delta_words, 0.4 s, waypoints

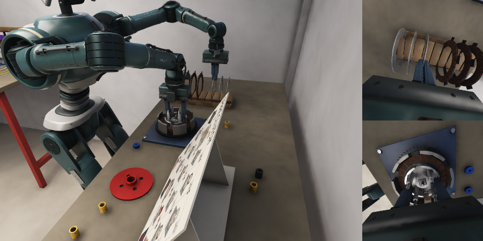R -34 455 792, -1 100 -1, 95 0 -30, 52. L 146 400 1040, 0 100 0, -96 0 29, 2. Base. Camera 531, -2 52 85, 100 3 0

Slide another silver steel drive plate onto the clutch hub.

R right 3 up 83 away 6 tipaway 17 tipright 5 L left 2 up 81 tipnear 1 ccw 6 tipleft 3 close 1 B500500500
